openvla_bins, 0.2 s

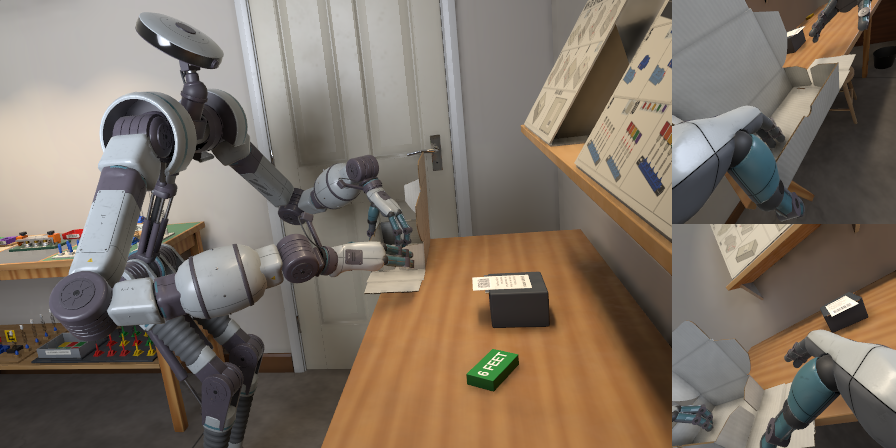R 108 86 1350, 39 17 91, 92 -4 -39, 119, tips 21 -14 152, 30 130 153, 6 130 154. L 159 55 1725, 4 97 22, -68 -13 72, 99, tips 21 2 153, 30 -118 155, 6 -118 154. Base. Camera 495, -13 -96 -23

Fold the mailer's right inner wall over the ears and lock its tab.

131 134 115 116 131 101 255 128 128 128 128 128 128 128 128 128 128 128 128 128 128 128 225 128 128 128 128 128 128 128 128 128 128 128 128
